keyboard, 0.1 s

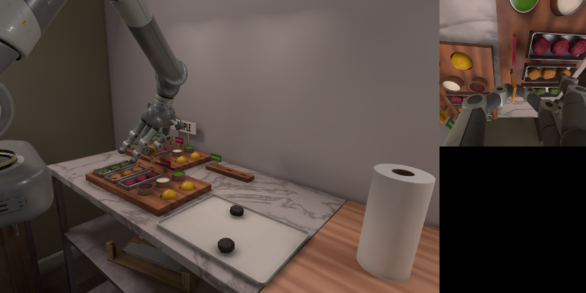R -231 298 960, -29 95 15, -61 -6 -79, 0, tips 0 -11 175, 30 97 176, 0 11 177, -30 102 174. Base. Camera 392, 1 28 96, 100 -3 0

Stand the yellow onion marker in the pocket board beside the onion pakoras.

> f2 k1 l1
